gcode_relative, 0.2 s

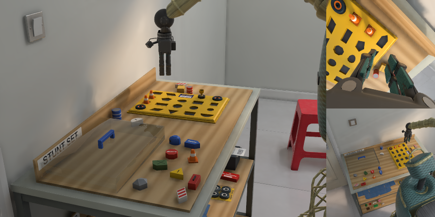R 830 -389 932, 1 1 -100, 29 -96 0, 35. Camera 296 1398 1512, 27 -88 -38, -96 -28 -3

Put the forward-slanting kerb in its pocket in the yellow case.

G91 G1 X-17.9 Y-51.3 Z-6.2 A-0.2 B0.4 C-6.0 S35.5
